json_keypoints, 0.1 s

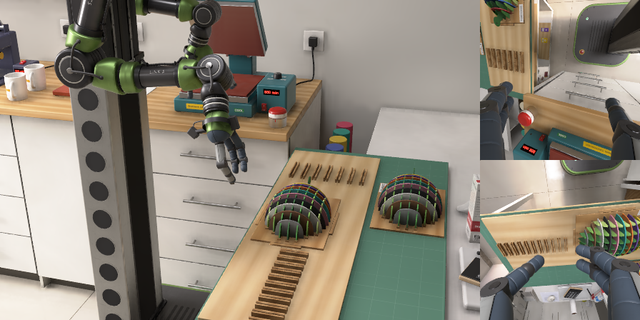R 346 -283 228, 30 0 -95, 0 100 0, 44, tips 0 -31 146, 12 30 147, -12 30 147. L 109 222 260, 31 0 -95, -95 0 -31, 126, tips 0 75 145, 12 -74 147, -12 -74 147. Base. Camera 768 -1591 859, -27 87 -40, 96 29 -2
{"right": {"points": [309.2, -282.9, 342.2, 345.5, -315.3, 227.9, 345.6, -251.0, 227.7], "thumb": [0.0, -31.1, 145.8], "index": [11.5, 30.4, 146.5], "middle": [-11.5, 30.2, 146.6]}, "left": {"points": [71.8, 221.7, 374.1, 39.4, 221.8, 237.5, 178.3, 221.8, 282.5], "thumb": [0.0, 75.2, 145.4], "index": [11.5, -74.1, 146.5], "middle": [-11.5, -74.1, 146.5]}, "base": [0.0, 0.0, 0.000]}

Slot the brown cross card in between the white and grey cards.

{"done": true}
